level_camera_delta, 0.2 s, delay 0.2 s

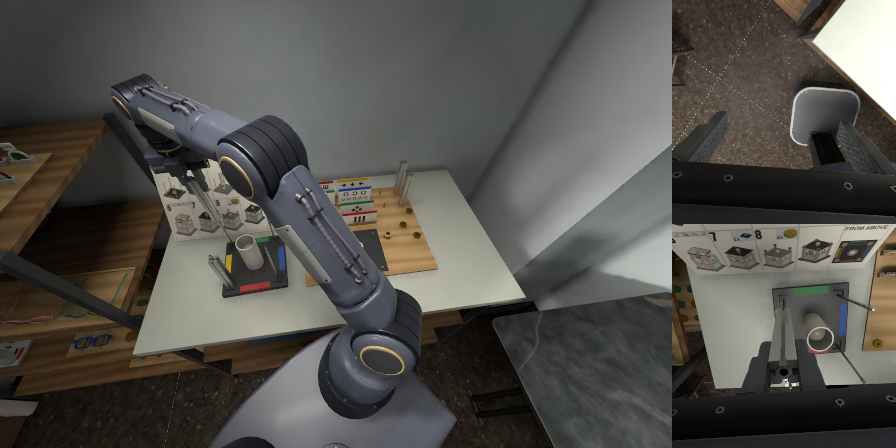R -348 446 466, 0 100 4, 98 0 19, 22. L -547 428 36, 0 100 0, 74 0 67, 110. Base. Head -42 52. Camera 1601, 0 79 62, 100 0 0

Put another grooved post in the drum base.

R499519505495500500491 L500500500500500500500
